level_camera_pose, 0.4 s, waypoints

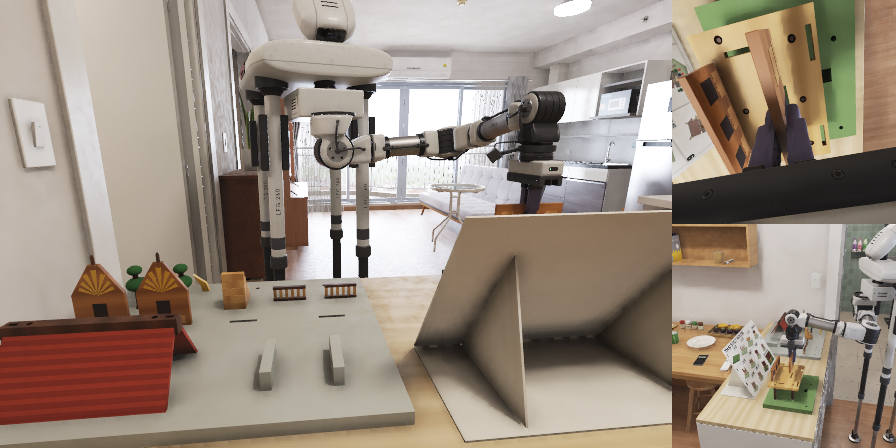R 416 155 710, 0 100 1, -10 -1 100, 8. Base. Camera 344, 0 23 97, 100 1 0
R604539427500600501490499600008 B500500500

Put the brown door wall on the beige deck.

R608544428501600500490500600000
